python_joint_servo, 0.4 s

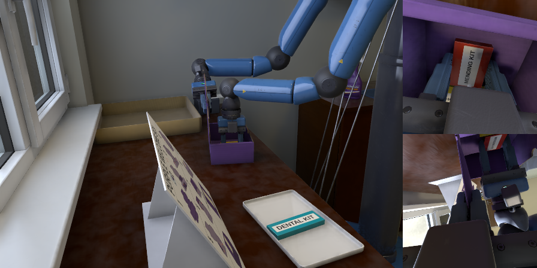R joints 6 22 70 55 -100 88, 554 -84 148, -7 82 -57, -100 -6 3, 8. L joints -26 14 77 -3 -92 115, 476 34 22, 0 6 -100, 100 -2 0, 49. Torso joints 718. Base. Camera 596 1161 503, -1 -94 -34, -100 3 -5
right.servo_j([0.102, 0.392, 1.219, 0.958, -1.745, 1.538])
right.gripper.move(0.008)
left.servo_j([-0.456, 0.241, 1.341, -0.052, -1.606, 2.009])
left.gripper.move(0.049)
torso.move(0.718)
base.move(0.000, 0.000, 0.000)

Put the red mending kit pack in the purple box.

right.servo_j([0.103, 0.393, 1.218, 0.961, -1.747, 1.538])
right.gripper.move(0.000)
left.servo_j([-0.456, 0.242, 1.337, -0.052, -1.604, 2.009])
left.gripper.move(0.059)
